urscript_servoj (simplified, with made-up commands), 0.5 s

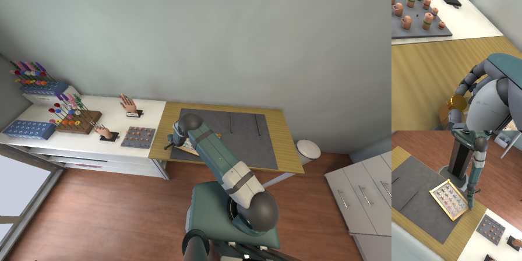R joints -43 74 87 -20 17, 485 436 41, -9 16 -98, 87 49 0, 9, tips 13 30 107, 18 63 108, 7 44 63. Torso joints 807. Base. Camera 11 180 967, 56 6 -83, 11 -99 0
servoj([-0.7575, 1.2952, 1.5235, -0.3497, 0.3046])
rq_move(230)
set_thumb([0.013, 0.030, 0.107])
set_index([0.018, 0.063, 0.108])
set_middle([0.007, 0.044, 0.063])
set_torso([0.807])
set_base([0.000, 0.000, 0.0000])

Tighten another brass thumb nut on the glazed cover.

servoj([-0.7542, 1.2966, 1.5209, -0.3454, 0.3015])
rq_move(211)
set_thumb([0.012, 0.024, 0.107])
set_index([0.018, 0.068, 0.108])
set_middle([0.007, 0.044, 0.064])
set_base([0.000, 0.000, 0.0005])
